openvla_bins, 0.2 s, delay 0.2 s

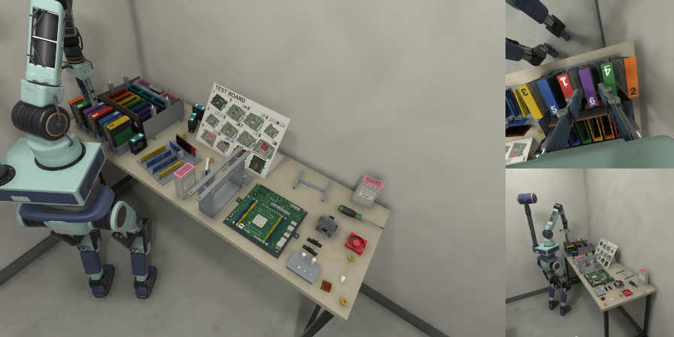R -734 -314 1292, -10 67 73, -83 -46 30, 41. Base. Camera 1009, 11 -67 -73

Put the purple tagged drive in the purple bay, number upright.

128 137 138 128 129 129 76 128 128 128
